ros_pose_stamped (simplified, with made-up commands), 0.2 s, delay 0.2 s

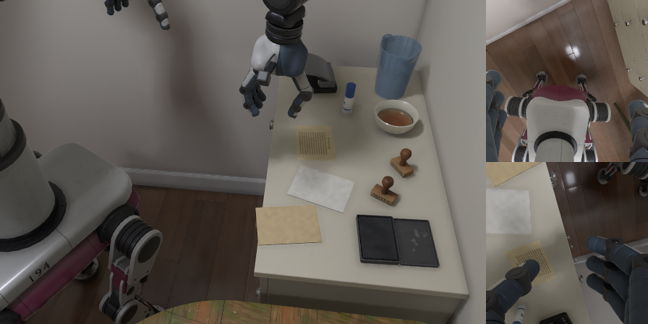R 401 -420 152, -4 8 -100, -32 94 8, 49, tips 0 -39 145, 23 28 147, 0 28 147, -23 28 147. L 459 -18 194, 0 0 -100, 0 -100 0, 126, tips 0 76 145, 23 -74 147, 0 -74 147, -23 -74 147. Camera -167 -784 694, 55 43 -72, 59 -80 -3
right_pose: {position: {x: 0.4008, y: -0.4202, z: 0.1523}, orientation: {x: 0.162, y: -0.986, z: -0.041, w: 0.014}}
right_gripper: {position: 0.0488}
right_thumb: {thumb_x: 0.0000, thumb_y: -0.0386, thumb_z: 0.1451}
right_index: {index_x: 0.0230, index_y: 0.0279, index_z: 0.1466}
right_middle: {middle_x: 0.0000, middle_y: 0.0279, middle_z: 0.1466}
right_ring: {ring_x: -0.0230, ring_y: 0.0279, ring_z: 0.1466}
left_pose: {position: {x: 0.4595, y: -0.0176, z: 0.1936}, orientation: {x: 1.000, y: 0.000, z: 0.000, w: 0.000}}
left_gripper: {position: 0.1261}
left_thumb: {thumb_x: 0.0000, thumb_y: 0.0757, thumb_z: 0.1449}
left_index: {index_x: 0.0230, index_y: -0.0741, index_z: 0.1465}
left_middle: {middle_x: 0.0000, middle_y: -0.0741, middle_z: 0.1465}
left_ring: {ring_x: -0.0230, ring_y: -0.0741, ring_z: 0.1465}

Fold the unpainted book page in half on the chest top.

right_pose: {position: {x: 0.4337, y: -0.4314, z: 0.1127}, orientation: {x: 0.209, y: -0.976, z: -0.050, w: 0.018}}
right_gripper: {position: 0.0357}
right_thumb: {thumb_x: 0.0000, thumb_y: -0.0287, thumb_z: 0.1452}
right_index: {index_x: 0.0230, index_y: 0.0257, index_z: 0.1466}
right_middle: {middle_x: 0.0000, middle_y: 0.0257, middle_z: 0.1466}
right_ring: {ring_x: -0.0230, ring_y: 0.0257, ring_z: 0.1466}
left_pose: {position: {x: 0.4596, y: -0.0177, z: 0.1934}, orientation: {x: 1.000, y: 0.000, z: 0.000, w: 0.000}}
